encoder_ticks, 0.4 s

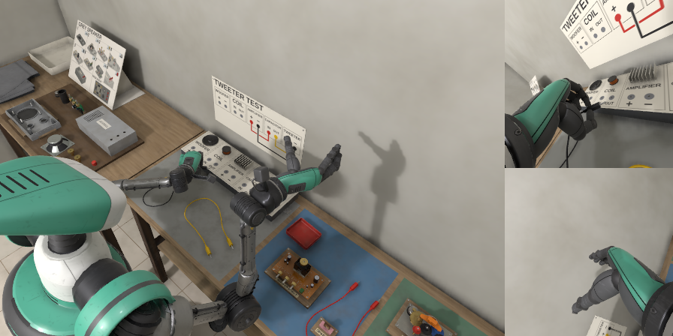R joints 54 15 2 126 5 -80 104, 563 -257 1337, 86 50 12, 51 -86 -5, 96, tips 15 -12 123, 21 106 124, 4 106 125, -13 107 122, -28 104 102. L joints 42 35 -49 110 -15 -96 80, 577 220 897, 39 24 -89, -68 -57 -45, 2, tips 18 -33 107, 20 -56 108, 6 -45 66, -10 -41 59, -22 -41 54. Torso joints 237. Base. Camera 6 -599 1940, 49 47 -73, 70 -72 1
2667,2214,2073,3486,2103,1142,3234,96,15,-12,123,21,106,124,4,106,125,-13,107,122,-28,104,102,2529,2442,1494,3296,1874,956,2964,2,18,-33,107,20,-56,108,6,-45,66,-10,-41,59,-22,-41,54,237,0,0,2048

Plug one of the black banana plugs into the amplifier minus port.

2667,2214,2073,3486,2103,1142,3234,96,15,-12,123,21,106,124,4,106,125,-13,107,122,-28,104,102,2556,2494,1445,3327,1865,1065,2849,0,18,-36,105,20,-53,106,6,-44,67,-10,-42,58,-21,-40,54,237,0,0,2048
